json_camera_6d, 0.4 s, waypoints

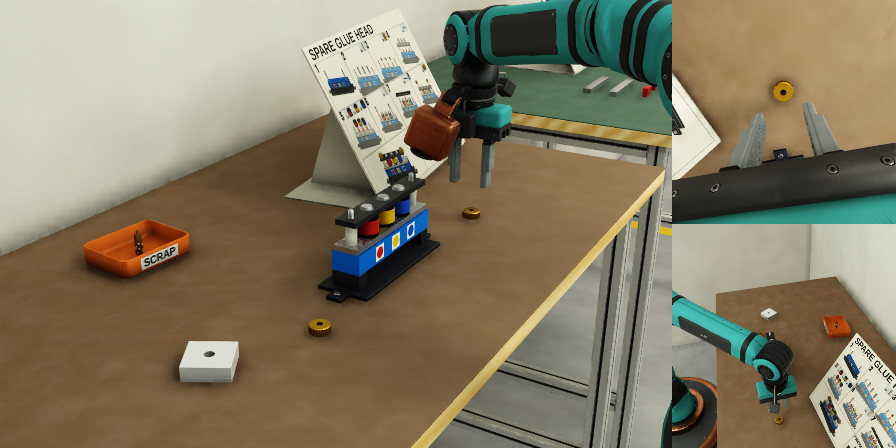R 216 -76 1472, 1 93 38, 85 19 -49, 42. Camera 573, -1 -92 -39
{"arm": {"position": [0.216, -0.076, 1.472], "rotation": [0.528, -0.327, 0.784, 0.849, 0.193, -0.492], "gripper": 0.042}}

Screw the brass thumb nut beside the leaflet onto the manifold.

{"arm": {"position": [0.222, -0.025, 1.501], "rotation": [0.528, -0.334, 0.781, 0.849, 0.192, -0.492], "gripper": 0.042}}
